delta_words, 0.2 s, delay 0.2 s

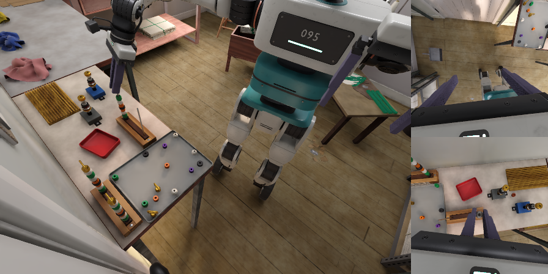R -279 478 566, -32 93 -19, -52 0 85, 19. L 338 274 294, 0 100 0, -87 0 49, 128. Base. Camera 667, 6 79 61, 100 -8 0

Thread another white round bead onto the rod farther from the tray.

R down 21 tipaway 0 close 2 L right 0
